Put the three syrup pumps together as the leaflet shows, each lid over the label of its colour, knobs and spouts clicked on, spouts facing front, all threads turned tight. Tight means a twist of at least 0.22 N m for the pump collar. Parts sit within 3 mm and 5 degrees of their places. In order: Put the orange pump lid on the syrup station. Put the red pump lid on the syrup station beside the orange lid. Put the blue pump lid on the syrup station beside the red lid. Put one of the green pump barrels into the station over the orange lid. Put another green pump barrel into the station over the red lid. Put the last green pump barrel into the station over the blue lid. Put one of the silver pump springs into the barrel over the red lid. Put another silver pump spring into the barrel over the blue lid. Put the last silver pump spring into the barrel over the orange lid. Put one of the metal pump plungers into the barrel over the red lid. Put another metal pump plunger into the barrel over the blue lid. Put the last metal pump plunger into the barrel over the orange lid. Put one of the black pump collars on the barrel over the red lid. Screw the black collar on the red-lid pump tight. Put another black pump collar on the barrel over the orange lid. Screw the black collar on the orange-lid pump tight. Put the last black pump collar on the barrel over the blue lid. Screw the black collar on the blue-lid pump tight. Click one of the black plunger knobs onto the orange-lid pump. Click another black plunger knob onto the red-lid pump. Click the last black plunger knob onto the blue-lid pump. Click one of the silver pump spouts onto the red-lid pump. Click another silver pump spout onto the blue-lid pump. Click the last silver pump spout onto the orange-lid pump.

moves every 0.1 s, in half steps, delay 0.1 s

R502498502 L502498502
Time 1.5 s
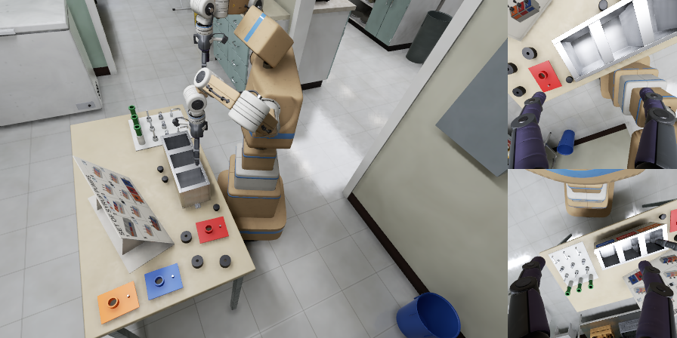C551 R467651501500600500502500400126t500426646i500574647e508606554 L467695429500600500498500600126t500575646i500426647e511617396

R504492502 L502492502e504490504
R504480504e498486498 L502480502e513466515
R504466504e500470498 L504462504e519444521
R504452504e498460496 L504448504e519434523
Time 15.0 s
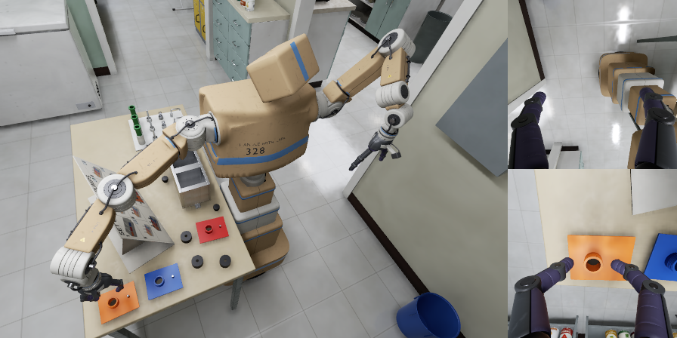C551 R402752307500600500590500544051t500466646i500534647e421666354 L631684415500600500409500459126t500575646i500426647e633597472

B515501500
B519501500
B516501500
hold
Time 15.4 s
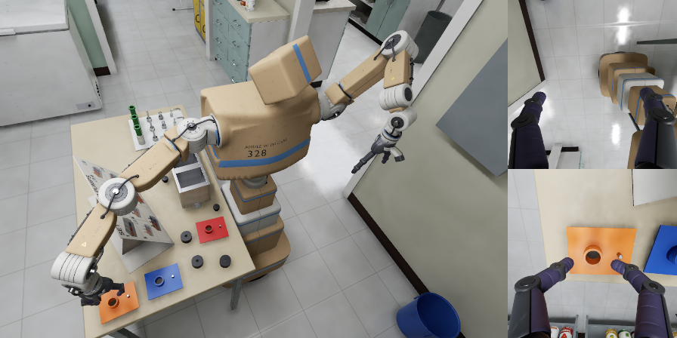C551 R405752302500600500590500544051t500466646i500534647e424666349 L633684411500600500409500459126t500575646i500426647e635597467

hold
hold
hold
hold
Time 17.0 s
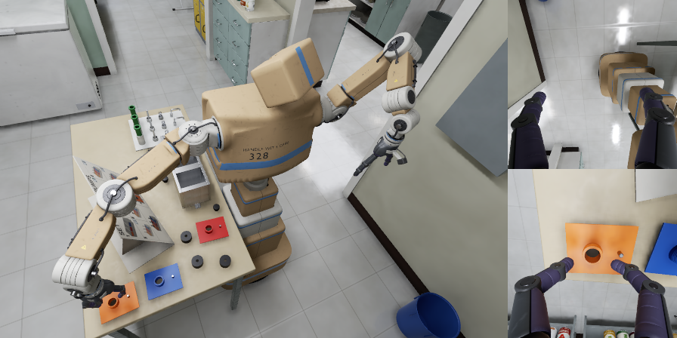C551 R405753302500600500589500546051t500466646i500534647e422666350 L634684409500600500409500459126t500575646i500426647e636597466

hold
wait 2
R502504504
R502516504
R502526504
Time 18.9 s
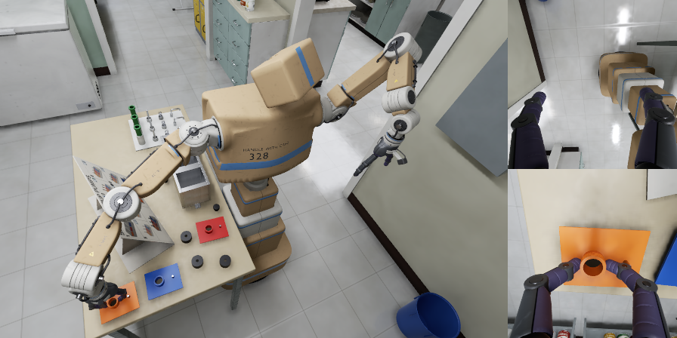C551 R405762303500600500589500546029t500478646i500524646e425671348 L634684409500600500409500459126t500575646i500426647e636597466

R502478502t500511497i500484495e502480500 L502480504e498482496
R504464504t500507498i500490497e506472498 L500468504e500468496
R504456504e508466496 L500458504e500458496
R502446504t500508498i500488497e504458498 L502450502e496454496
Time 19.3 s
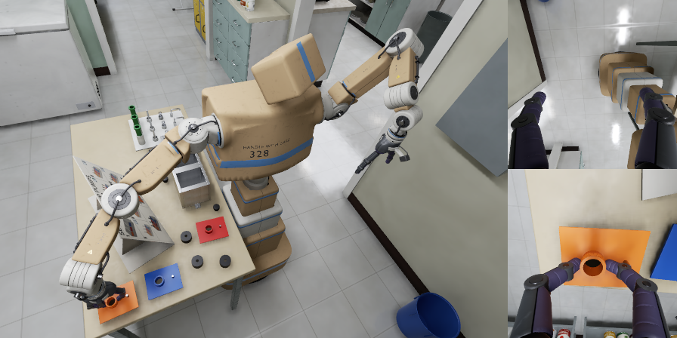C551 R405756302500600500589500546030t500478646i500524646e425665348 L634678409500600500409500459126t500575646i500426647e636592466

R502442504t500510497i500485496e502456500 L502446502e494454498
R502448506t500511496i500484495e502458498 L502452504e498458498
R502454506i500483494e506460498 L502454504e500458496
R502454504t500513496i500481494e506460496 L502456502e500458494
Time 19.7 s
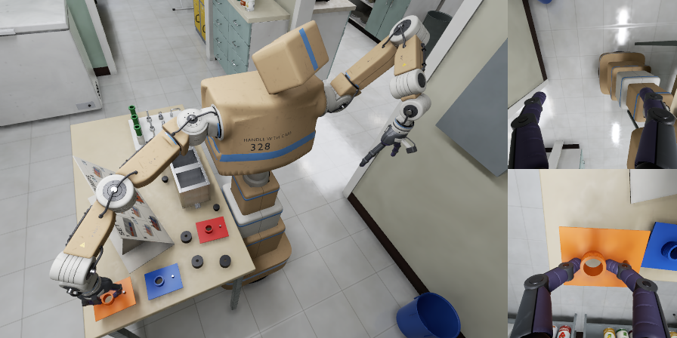C551 R405745303500600500589500546029t500478646i500524647e425656349 L634668409500600500409500459126t500575646i500426647e635583466

R502456504t500513496i500480493e508464496 L500460502e500458494
R502456504t500514495i500479492e506464496 L500460504e500458496
R502456504t500515495i500477492e508462496 L502458504e500458496
R502454504t500515494i500476491e506460496 L502456504e500458496
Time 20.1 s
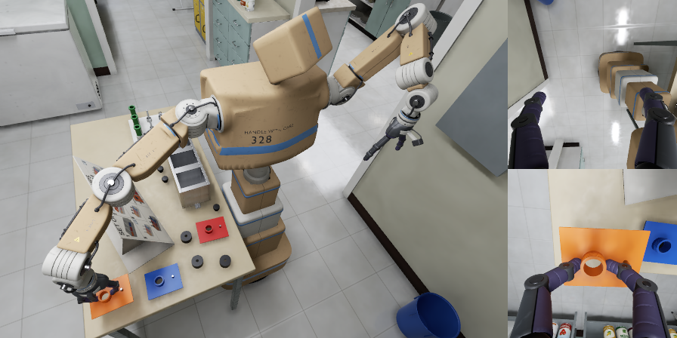C551 R405737302500600500589500546029t500478646i500524646e426647348 L634659409500600500409500459126t500575646i500426647e635574466

R502454504e506462496 L502458502e500458494
R504454504e506462496 L502458502e500458494
R504454504e504460498 L502456504e500456496
R502454504e504460498 L500456504e500458496
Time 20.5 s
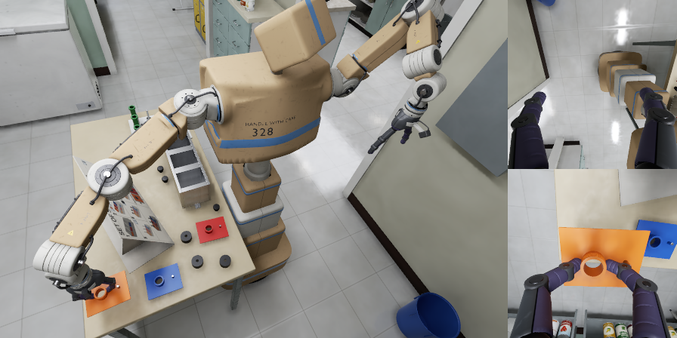C551 R405728302500600500589500546028t500479646i500524646e426639348 L634650409500600500409500459126t500575646i500426647e635565466

R502456504e506462496 L500458504e500460494
R502456504e506462496 L502460504e500460494
R504458504e508464496 L502462502e502458494
R502468504e512470495 L502470502e507462490
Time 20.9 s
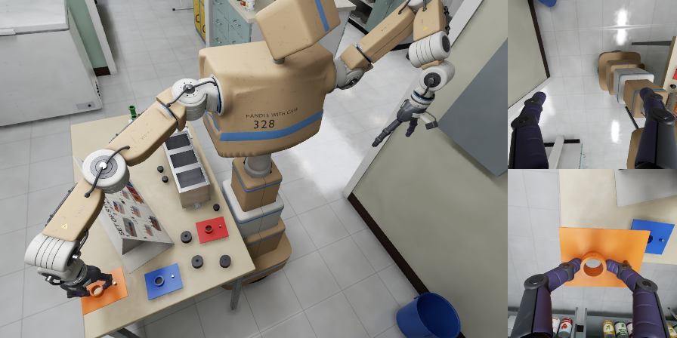C551 R405721302500600500589500546028t500479646i500524646e427632348 L634643409500600500409500459126t500575646i500426647e635559466

R502480506e512484495 L502482504e504476492
Re506496496
hold
R502494504
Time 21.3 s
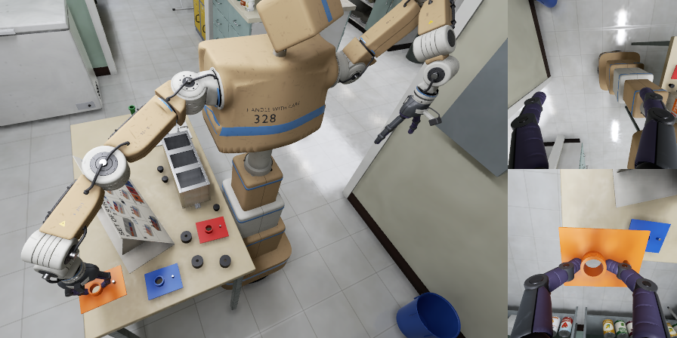C551 R405718302500600500589500546028t500479646i500524646e428628347 L634640409500600500409500459126t500575646i500426647e636554466

hold
hold
R518494509
R533494514500496500500
R555488525498488500500e440476543 L500498504
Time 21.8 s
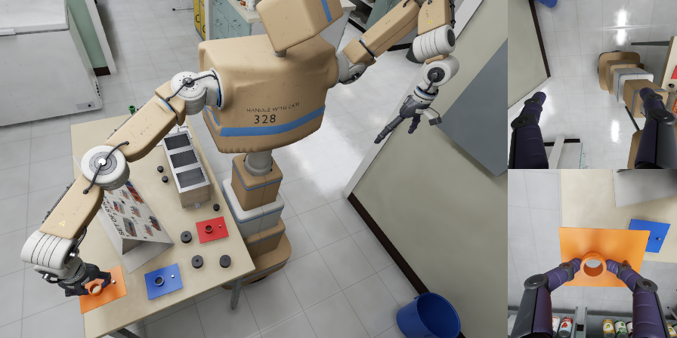C551 R406718303500600500589500546028t500479646i500524646e426628348 L634640409500600500409500459126t500575646i500426647e636554466

R576486538498480498500
R591486553500474498500
R589488559500470498500
R583488565500466498500
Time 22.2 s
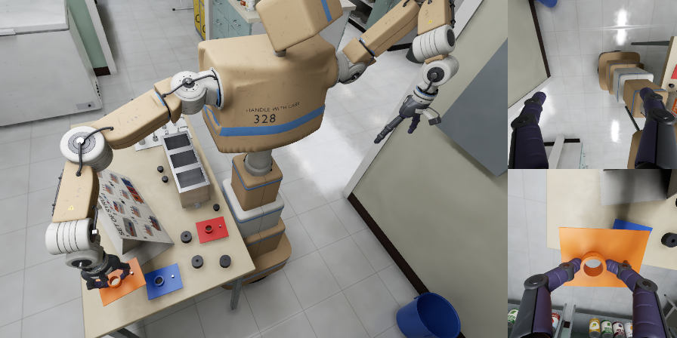C551 R423716311499600499581501559028t500479646i500524646e413623360 L634640409500600500409500459126t500575646i500426647e636554466

R576488570502464498500
R568490576502462498500
R562490578502462498500
R557490583502462498500
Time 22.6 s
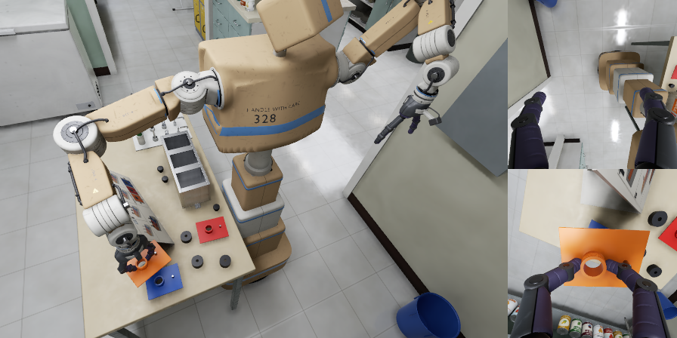C551 R438714325500600499563501578028t500479646i500524646e409621364 L634640409500600500409500459126t500575646i500426647e636554465

R551490587502464500500
R547492595502466500500
R539496598502468498500
R529510594502472498500
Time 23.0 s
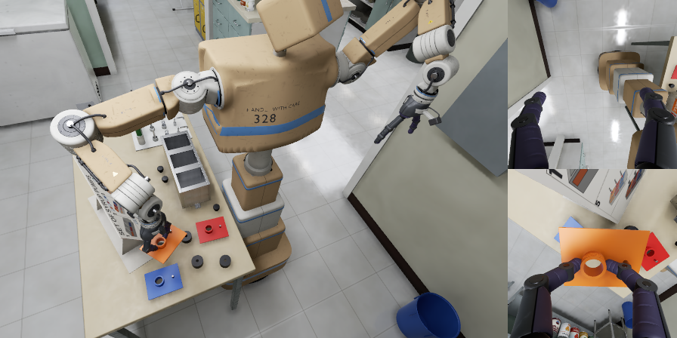C551 R447713341499600499544501590028t500479646i500524646e407620367 L634640409500600500409500459126t500575646i500426647e636554465

R519522583502478498500
R511522559502486498500
R506516538
R503508518500498500500
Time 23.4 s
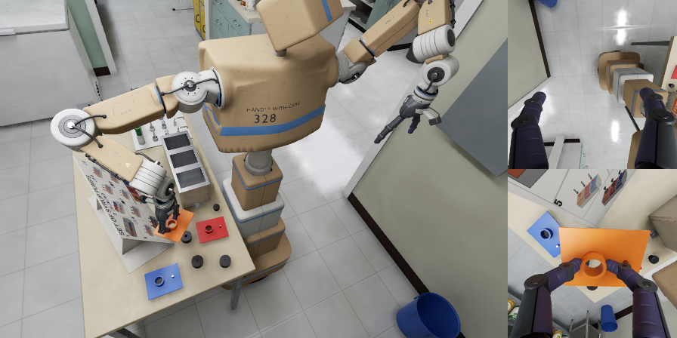C551 R451717358500600500528500596028t500479646i500524646e406621369 L634640409500600500409500459126t500575646i500426647e636554465

hold
hold
R500496502
hold
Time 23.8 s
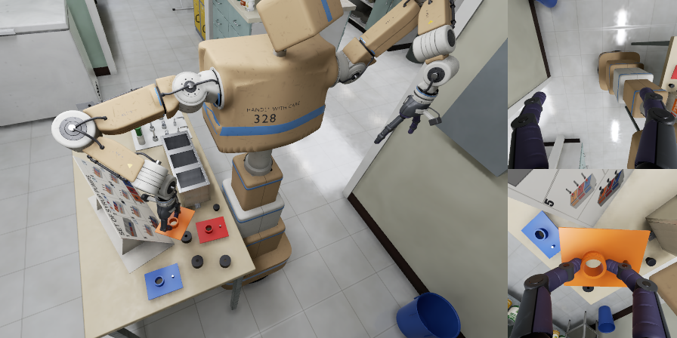C551 R451718360500600500528500596028t500479646i500524646e406622369 L634640409500600500409500459126t500575646i500426647e636554465

hold
hold
R498498502
hold
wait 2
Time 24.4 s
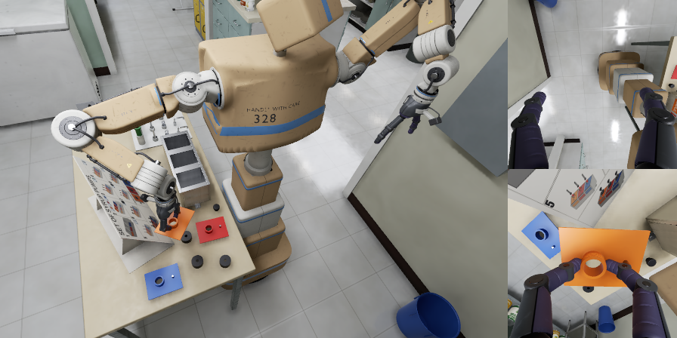C551 R451719360500600500528500596028t500479646i500524646e406621369 L634640409500600500409500459126t500575646i500426647e636554465

B501501498
B502503490
R502496502 B504506479
B507510468
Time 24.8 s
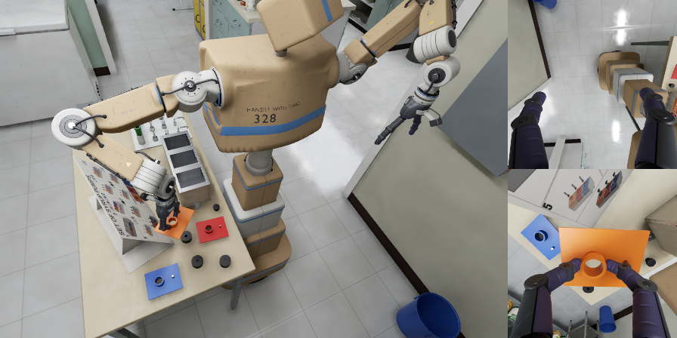C551 R450719362500600500531500595028t500479646i500524646e405621372 L634640406500600500408500462126t500575646i500426647e638554462

B510514457
B512516447
B514518440
B516521431
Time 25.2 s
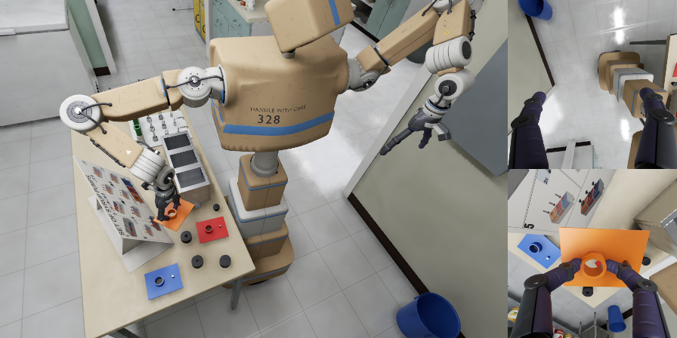C551 R447718372500600500544500590028t500479646i500524646e404621389 L636640389500600500403500475126t500575646i500426647e648554444

B518523425
B519524420
B520525418
B519524419
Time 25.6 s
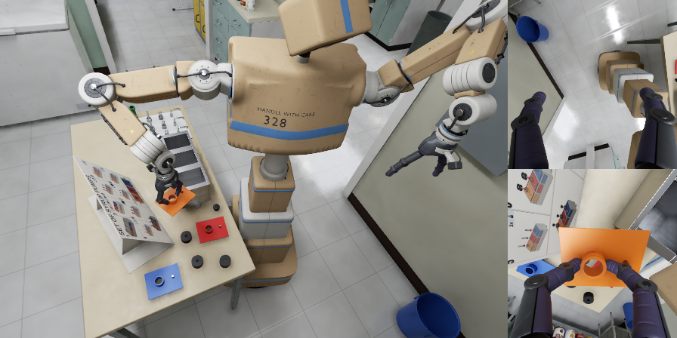C551 R446718388500600500563500578028t500479646i500524646e408621415 L634640363500600500400500498126t500575646i500426647e657554413

B519524418
B519524420
B518523426
B516521432
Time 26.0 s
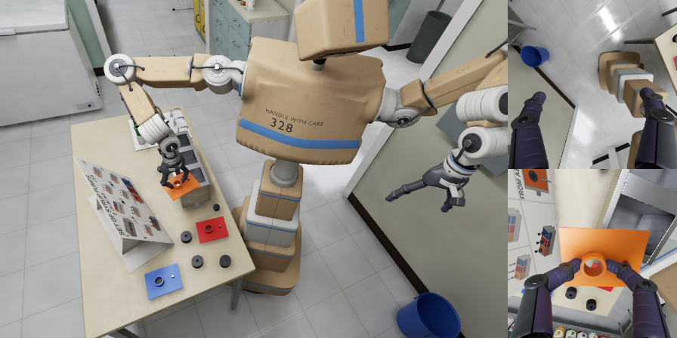C551 R448718405500600500579500561028t500479646i500524646e417621440 L626640337500600500402500521126t500575646i500426647e660554381

B514519437
B512516445
B511514454
B508511466
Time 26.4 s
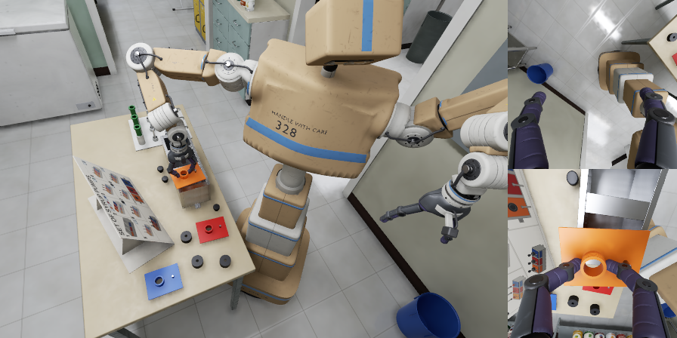C551 R452718416500600500587500549028t500479646i500524646e425621453 L617640322500600500406500535126t500575646i500426647e658554363

B505507476
B503504487
hold
hold
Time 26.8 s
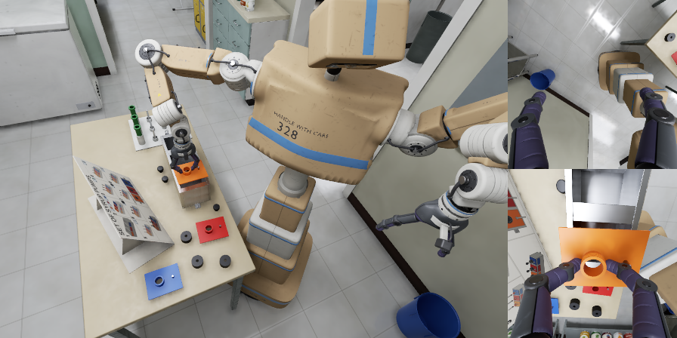C551 R454718420500600500590500543028t500479646i500524646e430621460 L613640316500600500409500541126t500575646i500426647e656554352

hold
R500502504
R500510506
R499524512502502498500
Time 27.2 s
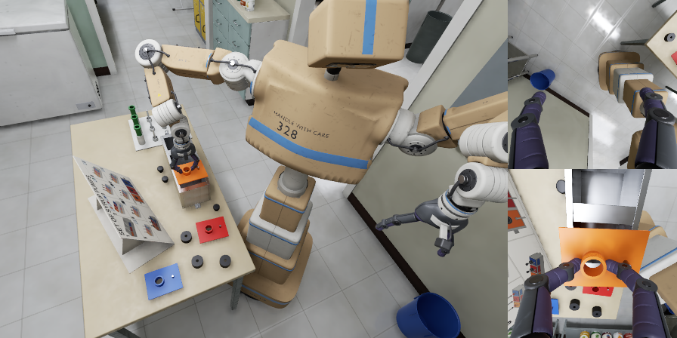C551 R454719420500600500590500543028t500479646i500524646e431621460 L613640316500600500409500541126t500575646i500426647e656554352

R499534514
R497536512
R500528508500502500500
R502518504
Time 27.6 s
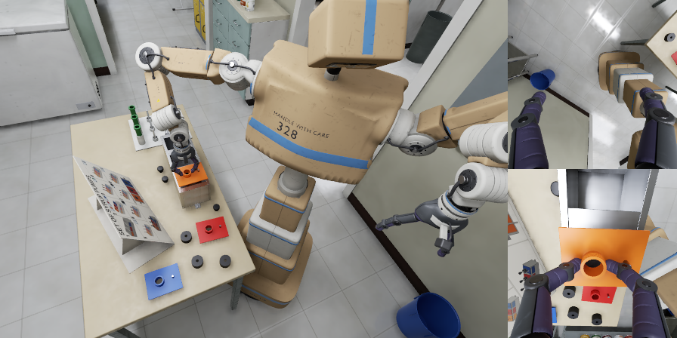C551 R453726422501600501591499542028t500479646i500524646e431623460 L613640316500600500409500541126t500575646i500426647e656554352

R502510500
R502508500t500510497i500482494
R502508502t500506499i500488497
R502506502
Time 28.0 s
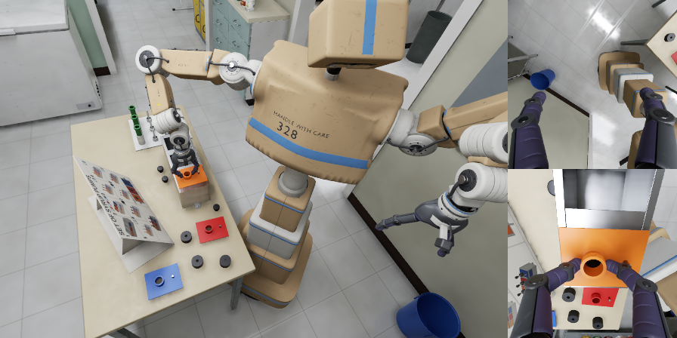C551 R453730422501600501591499542029t500478646i500524646e431625459 L613640316500600500409500541126t500575646i500426647e656554352

R502506502
R502506500
Rt500509497i500487495
R502500502t500511496i500484494
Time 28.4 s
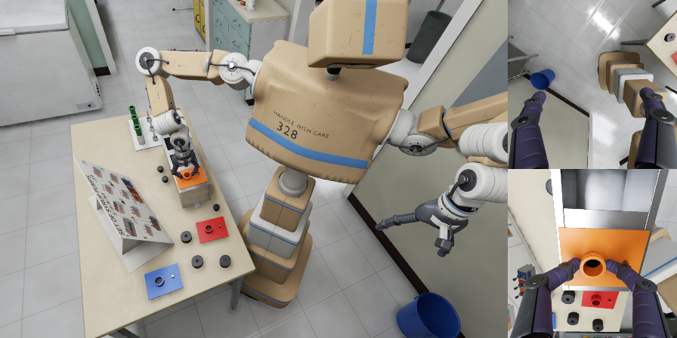C551 R453731422501600501591499542030t500477646i500524647e431626458 L613640316500600500409500541126t500575646i500426647e656554352

Rt500512496i500482494
Rt500513496i500480493
Rt500514495i500477492
Rt500511496i500482494
Rt500504499i500494499
R502498500t500499500i500501500
Rt500497500i500503500
Rt500495500i500505500
Rt500489500i500510500
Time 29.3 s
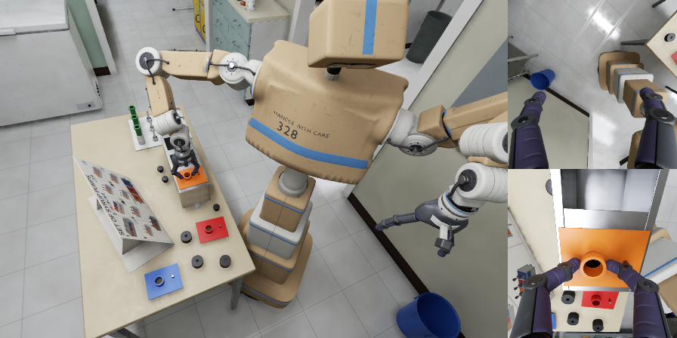C551 R453731422501600501591499542033t500476646i500526646e431626458 L613640316500600500409500541126t500575646i500426647e656554352

Rt500491500i500508500
R502496502t500495500i500504500
hold
hold
hold
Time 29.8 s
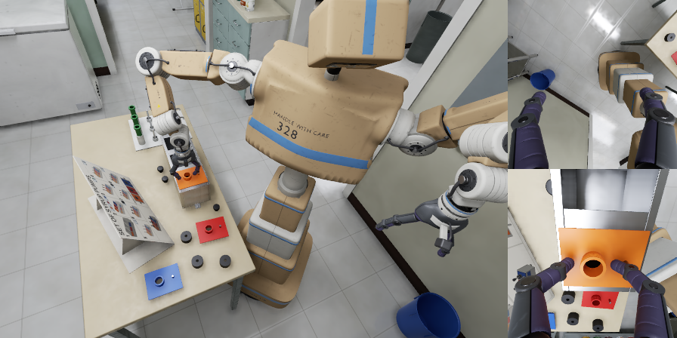C551 R453731422501600501591499542049t500467646i500533646e431626458 L613640316500600500409500541126t500575646i500426647e656554352

R506486492
R515474479t500499500i500501500
R529472456500502500500
R540480436500504500500
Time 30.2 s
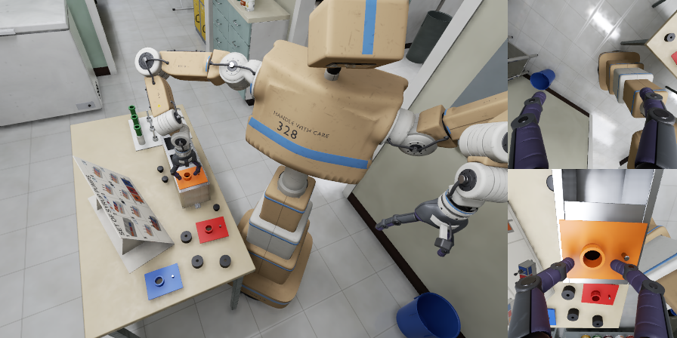C551 R456728418501600501591499541050t500466646i500533646e430627455 L613640316500600500409500541126t500575646i500426647e656554352

R551504421500506502500t500499500
R553528415500506502500
R553546415500506500500
R553554417500506500500e530558396
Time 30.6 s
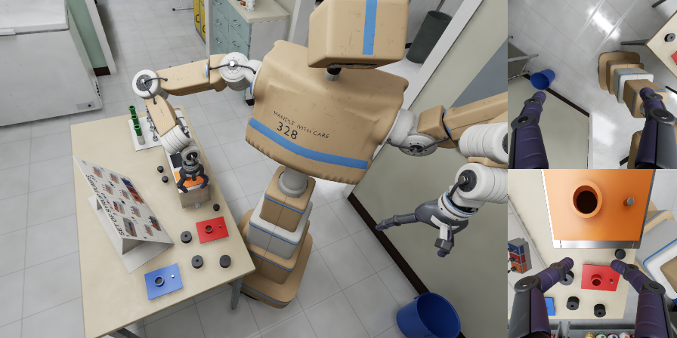C551 R465731403501600500593499538051t500466646i500534646e430636440 L613640316500600500409500541126t500575646i500426647e656554352

R552556423500506502500
R550556423498506502500
R548558427498506502500
R542556434
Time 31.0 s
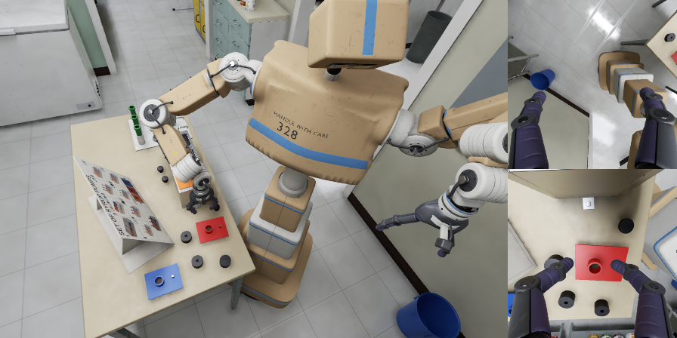C551 R476745384500600501594500533051t500466646i500534646e441651416 L613640316500600500409500541126t500575646i500426647e656554352

R531546454498502500500
R515530477
R506514492
hold
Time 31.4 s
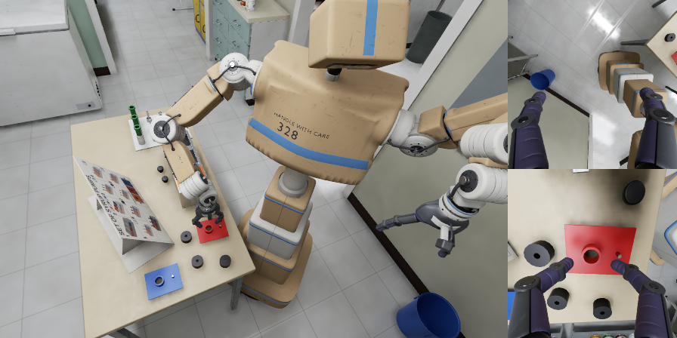C551 R481753377500600500595500532051t500466646i500534646e448656410 L613640316500600500409500541126t500575646i500426647e656554352

R500498502
hold
hold
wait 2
R498498504
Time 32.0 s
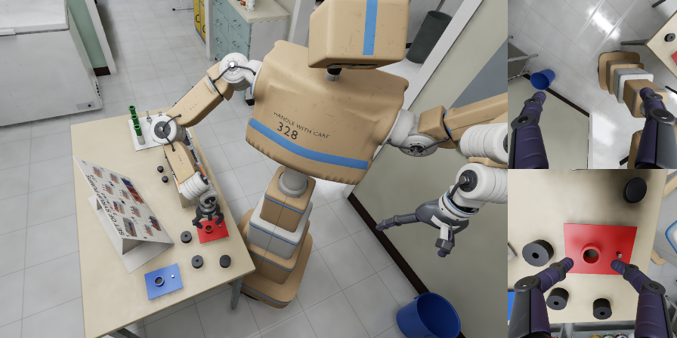C551 R481753377500600500595500532051t500466646i500534646e448656410 L613640316500600500409500541126t500575646i500426647e656554352

hold
hold
hold
R500506500
R500516498
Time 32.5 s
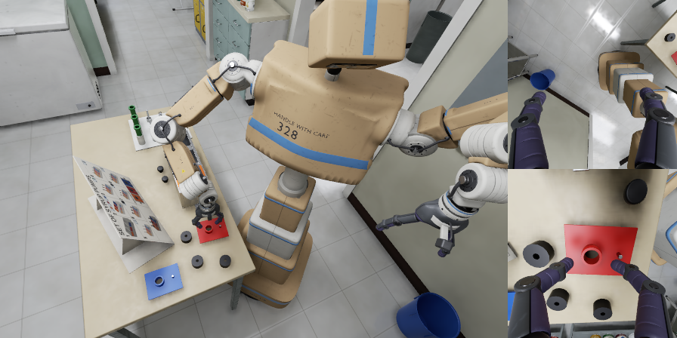C551 R480753377500600500595500532051t500466646i500534646e447656411 L613640316500600500409500541126t500575646i500426647e656554352

R500526498500502500500
R500532500t500505500i500495500
R500528502
R500520502t500505500
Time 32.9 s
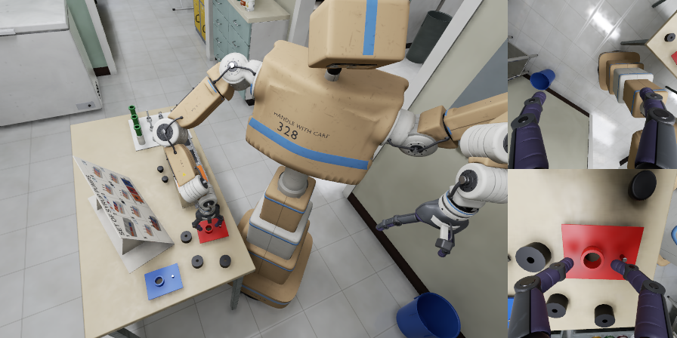C551 R480759376500600500595500532050t500466646i500533646e450658410 L613640316500600500409500541126t500575646i500426647e656554352

Rt500505500i500495500
R502502502t500505500i500495500
R502498502t500505500i500495500
Rt500505500i500495500
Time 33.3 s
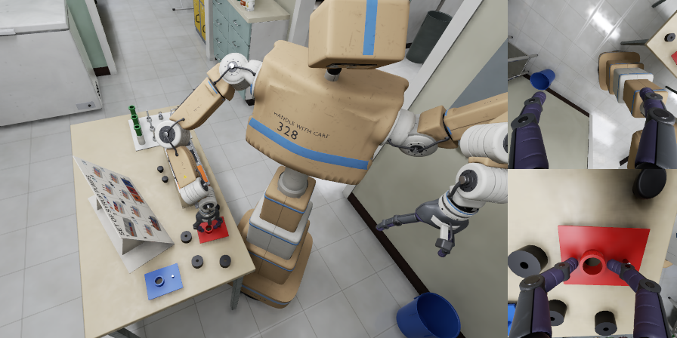C551 R480762376500600500595500532037t500473646i500527646e451659410 L613640316500600500409500541126t500575646i500426647e656554352

Rt500505500i500495500
Rt500503499i500497499
Rt500508497i500488496
Rt500513495i500480493
R500496502t500515494i500477491
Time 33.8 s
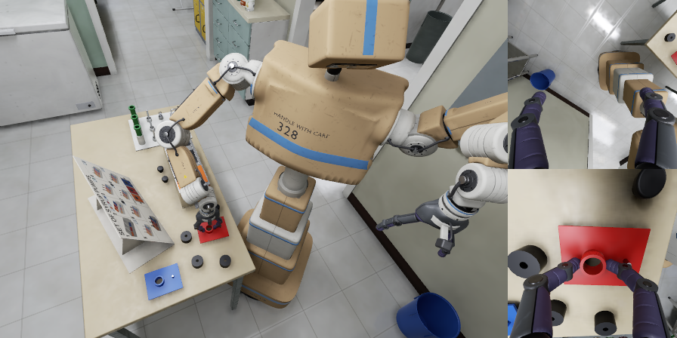C551 R480762377500600500595500532031t500477646i500524646e451659410 L613640316500600500409500541126t500575646i500426647e656554352

R500482504t500515495i500477492
R498464506
R491440516t500512496i500481493
R486418529500498500500t500511497i500483495
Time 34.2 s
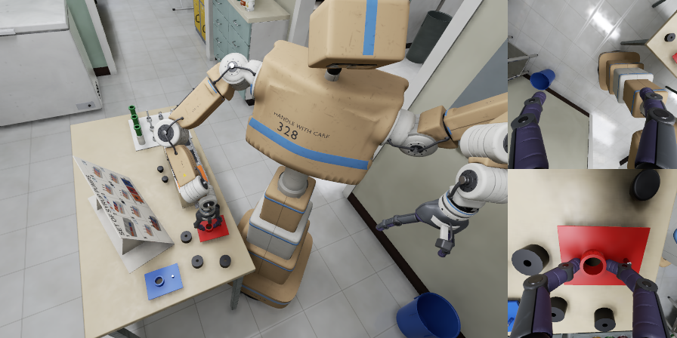C551 R480757377500600500595500532029t500478645i500523646e447656412 L613640316500600500409500541126t500575646i500426647e656554352

R477408545t500512496i500481494
R473408555502496500500t500514495i500479492
R471412558502496500500t500515495i500477492e454440537
R469412558502496500500e454426533
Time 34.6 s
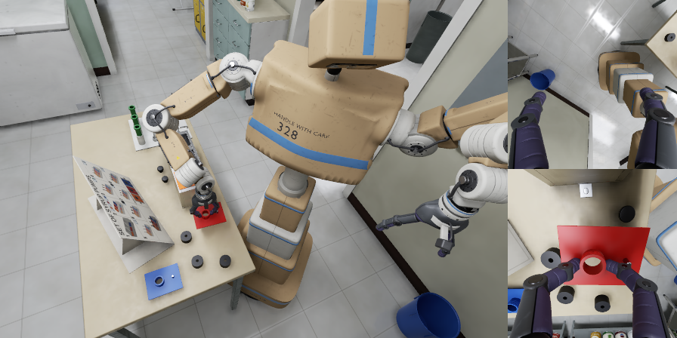C551 R476741385500600499594500533029t500477646i500523646e440649418 L613640316500600500409500541126t500575646i500426647e656554352

R466416566502496500500e456418544
R464424572e462426562
R461438580502496500500
R457452586
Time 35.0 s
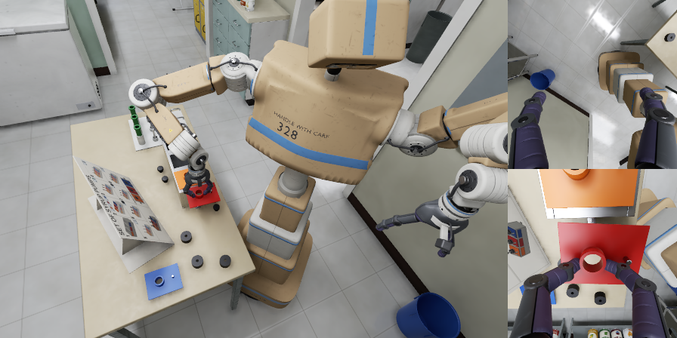C551 R469724398500600499593501536027t500478646i500522646e431634428 L613640316500600500409500541126t500575646i500426647e656554352

R453468594502496500500
R453484596500496500500
R453494596500496500500
R450498597502496500500
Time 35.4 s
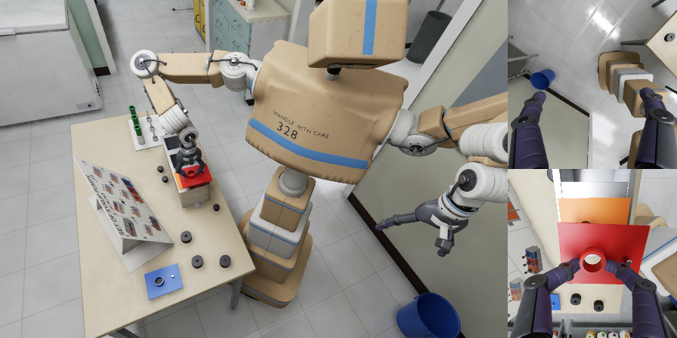C551 R458717419500600500592500538027t500478646i500522646e430621460 L613640316500600500409500541126t500575646i500426647e656554352

R448500597502496500500
R453504594500496500500
R455516588
R462526578
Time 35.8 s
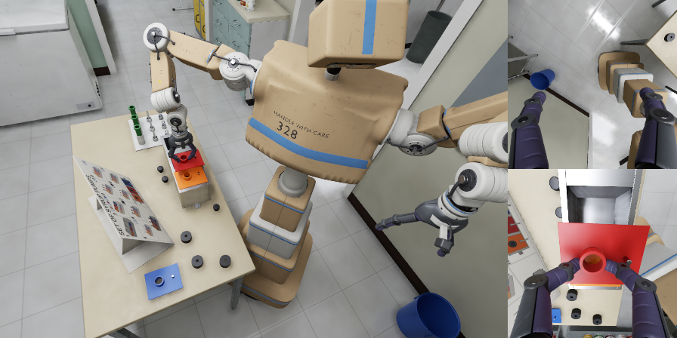C551 R448718436500600500591500540027t500478646i500522646e437612475 L613640316500600500409500541126t500575646i500426647e656554352

R473526555500498500500
R486522531
R495512514
Rt500513496i500481493
